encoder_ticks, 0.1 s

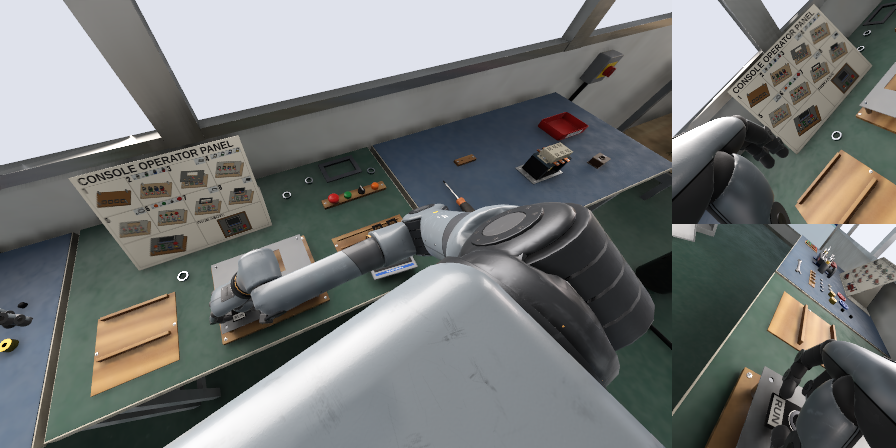R joints 28 31 -75 111 26 -49 14, 368 95 60, 0 1 -100, 32 95 1, 15, tips 17 24 108, 26 67 109, 6 45 64, -13 42 57. L joints -21 52 27 134 71 -79 -8, 421 390 287, -1 0 -100, -90 43 1, 85, tips 17 4 123, 28 -98 125, 6 -98 124, -13 -41 67. Torso joints 823. Base. Head -33 57. Camera 109 -37 714, 45 -29 -84, -54 -84 0
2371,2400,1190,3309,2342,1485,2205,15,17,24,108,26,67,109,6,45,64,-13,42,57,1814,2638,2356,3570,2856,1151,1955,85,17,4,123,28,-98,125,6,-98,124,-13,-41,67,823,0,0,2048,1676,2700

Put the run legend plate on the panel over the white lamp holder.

2372,2395,1187,3302,2341,1481,2206,0,17,28,107,25,61,107,6,44,64,-13,41,57,1814,2638,2356,3570,2856,1151,1955,86,17,4,123,29,-98,124,6,-97,124,-13,-41,67,823,0,0,2048,1677,2700
